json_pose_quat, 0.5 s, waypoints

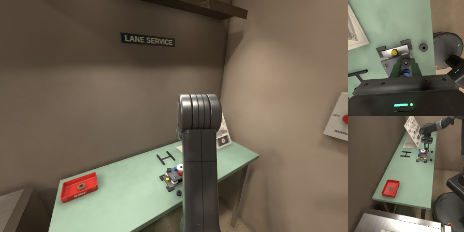R 546 100 60, 0 0 -100, -79 -61 0, 25. Base. Camera -79 27 606, 90 27 -35, 29 -96 0
{"arm": {"position": [0.546, 0.100, 0.060], "rotation": [0.000, 0.897, -0.441, 0.000], "gripper": 0.025}, "base": [0.000, 0.000, 0.000]}

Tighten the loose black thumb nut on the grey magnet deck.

{"arm": {"position": [0.546, 0.100, 0.059], "rotation": [0.001, 0.497, -0.868, 0.000], "gripper": 0.000}}
